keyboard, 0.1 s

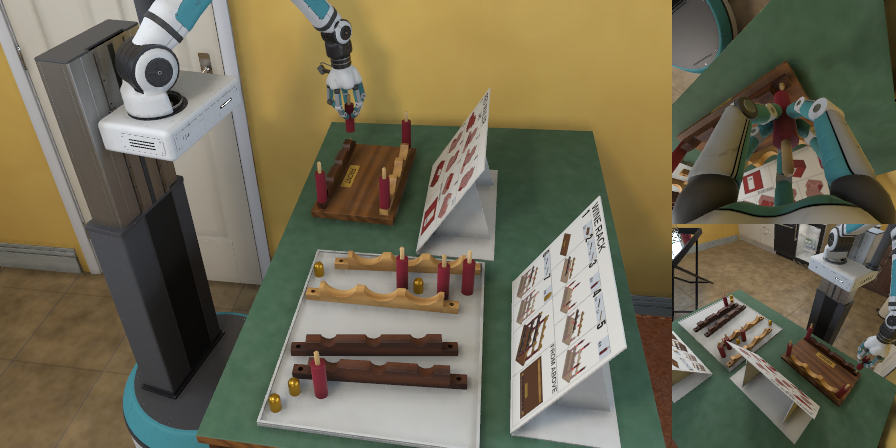R -21 892 1767, 9 100 -3, 98 -9 -20, 21, tips 0 -18 146, 18 -6 146, 11 15 146, -11 15 146, -17 -5 146. Base. Camera 1043, -4 60 80, 100 7 0

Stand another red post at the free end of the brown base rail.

> x15
